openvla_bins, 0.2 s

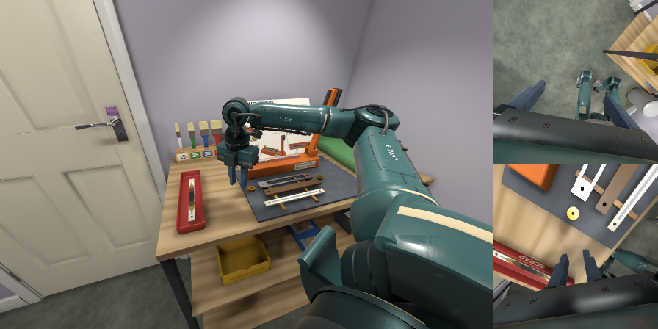R -26 54 499, -1 87 50, 88 24 -41, 28. L -394 177 19, 0 87 49, 74 -33 58, 110. Base. Head -42 29. Camera 383, 0 -87 -49

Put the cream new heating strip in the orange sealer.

165 128 128 129 169 151 65 128 128 128 128 128 128 255 128 128 128 128 128
